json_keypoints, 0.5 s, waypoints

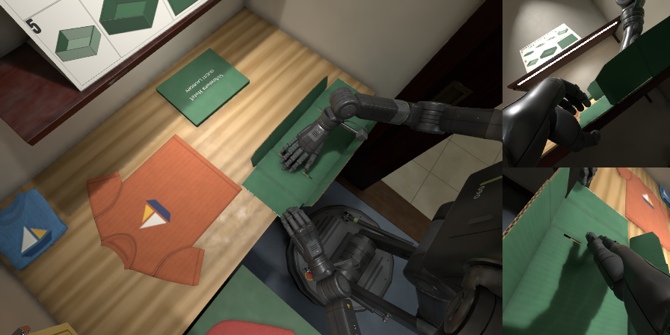R 425 -42 0, -2 -10 -100, 17 98 -10, 30, tips 55 104 74, 27 144 97, 5 155 100, -18 145 98, -40 123 85. L 330 172 13, 73 -30 -62, -57 23 -79, 42, tips 15 -18 125, 21 -75 126, 4 -76 125, -13 -76 122, -27 -77 110. Base. Camera 368 413 857, 19 -31 -93, -76 -64 6
{"right": {"points": [426.6, -30.5, 119.3, 420.4, -66.9, 2.4, 429.1, -17.5, -2.6], "thumb": [55.0, 104.0, 74.2], "index": [26.5, 143.6, 97.0], "middle": [4.5, 155.0, 100.0], "ring": [-17.6, 145.1, 97.7], "little": [-40.0, 122.5, 85.2]}, "left": {"points": [242.1, 207.6, 86.8, 311.9, 179.1, -11.5, 347.4, 165.0, 37.3], "thumb": [15.3, -18.4, 124.7], "index": [20.8, -75.0, 125.5], "middle": [3.8, -75.6, 125.4], "ring": [-12.7, -75.6, 121.6], "little": [-27.1, -77.3, 109.5]}, "base": [0.0, 0.0, 0.000]}

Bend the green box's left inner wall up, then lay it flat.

{"right": {"points": [427.8, -29.9, 110.4, 421.3, -66.8, -6.3, 429.4, -18.4, -11.6], "thumb": [55.1, 103.9, 74.2], "middle": [3.5, 152.4, 102.5], "ring": [-17.6, 142.2, 100.6], "little": [-40.2, 122.4, 85.1]}, "left": {"points": [242.1, 207.6, 86.7, 312.0, 179.0, -11.5, 347.4, 165.0, 37.2], "thumb": [14.9, -18.2, 124.4], "middle": [3.4, -75.7, 125.5], "little": [-27.5, -76.6, 109.5]}}
